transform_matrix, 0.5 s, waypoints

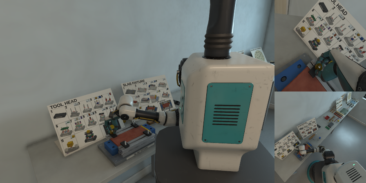R 415 -389 91, 0 0 -100, 91 -42 0, 16, tips 16 31 123, 27 62 125, 5 62 125, -10 43 56, -22 42 51. Base. Camera 128 473 664, 14 -93 -35, -99 -13 -4
matrix: 0.423 0.906 -0.004 0.415 0.906 -0.423 0.002 -0.389 0.000 -0.004 -1.000 0.091; gripper: 0.016; thumb: 0.016 0.031 0.123; index: 0.027 0.062 0.125; middle: 0.005 0.062 0.125; ring: -0.010 0.043 0.056; little: -0.022 0.042 0.051
base: 0.000 0.000 0.000

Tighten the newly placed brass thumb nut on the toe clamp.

matrix: 0.485 0.874 -0.009 0.416 0.874 -0.485 0.003 -0.388 -0.002 -0.009 -1.000 0.090; gripper: 0.001; thumb: 0.025 0.065 0.107; index: 0.020 0.043 0.118; middle: 0.005 0.044 0.116; ring: -0.010 0.042 0.056
